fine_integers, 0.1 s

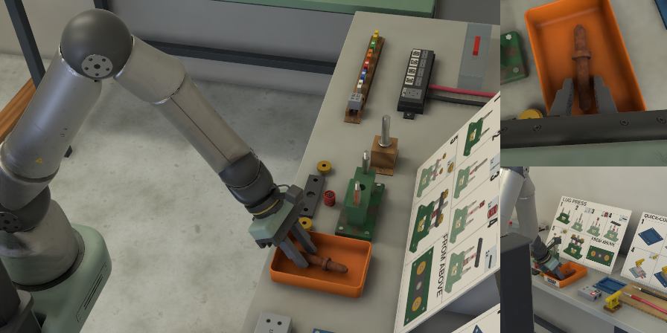R 176 -479 21, -11 -56 -82, -98 20 0, 27. Base. Camera -672 -725 1132, 66 26 -70, 29 -95 -8
17629,-47911,2130,16592,-20366,5162,2700,0,0,0

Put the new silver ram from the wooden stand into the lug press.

17632,-47892,2124,16587,-20353,5173,2700,0,2,0
